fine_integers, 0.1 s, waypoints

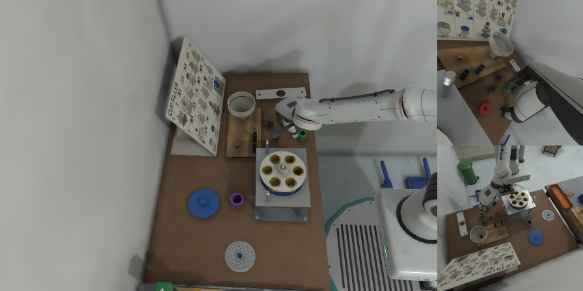R 492 -319 97, -14 -5 -99, 40 -91 -1, 51, tips 21 31 177, 33 103 179, 9 103 178, -14 57 93, -31 56 85. Base. Camera 596 445 1173, 13 -53 -84, -99 -8 -10
49247,-31860,9732,30422,6424,-2385,5054,2134,3071,17698,3328,10259,17854,914,10251,17794,-1432,5732,9338,-3055,5559,8466,0,0,0

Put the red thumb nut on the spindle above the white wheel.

49145,-31214,9542,29940,8737,-1941,5004,2132,3158,17649,3325,10200,17807,913,10247,17761,-1441,5729,9339,-2978,5494,8425,48,26,6
